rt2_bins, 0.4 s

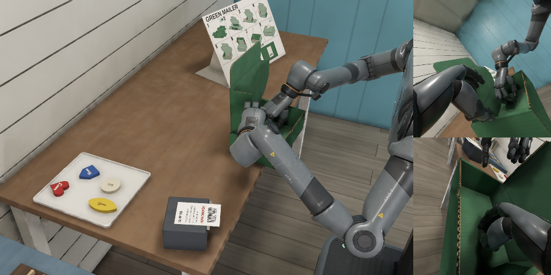R 482 -39 795, 1 0 -100, 63 78 0, 5, tips 19 45 116, 25 62 121, 6 71 121, -15 79 121. L 500 117 913, 16 -68 -72, -17 70 -70, 68, tips 17 -5 124, 27 -89 125, 6 -89 125, -17 -97 120. Base. Camera 219 1181 1682, 31 -74 -60, -92 -39 1

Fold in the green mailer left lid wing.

0 129 129 132 129 126 128 112 125 96 137 130 153 132 128 140 131 128 128 128 135 151 126 130 128 118 63 128 128 128 128 128 128 128 128 128 129 135 130 128 128 128
